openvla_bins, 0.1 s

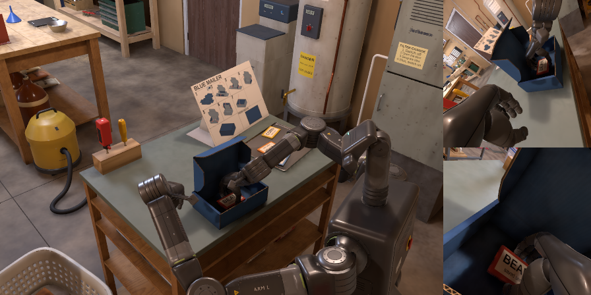R 31 191 1491, -3 82 57, -68 -44 59, 54, tips 15 12 125, 21 80 125, 4 80 125, -12 78 121, -27 77 109. L -144 198 1262, -4 76 65, -26 62 -74, 24, tips 15 -27 125, 21 -66 126, 4 -66 126, -13 -67 122, -28 -69 109. Base. Camera 1874, 2 -83 -55

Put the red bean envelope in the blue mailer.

128 129 129 128 128 128 103 128 128 128 128 128 128 128 128 128 128 128 128 128 128 128 128 128 128 128 128 128 64 128 128 128 128 128 128 128 128 128 128 128 128 128 128 128 128 128 128
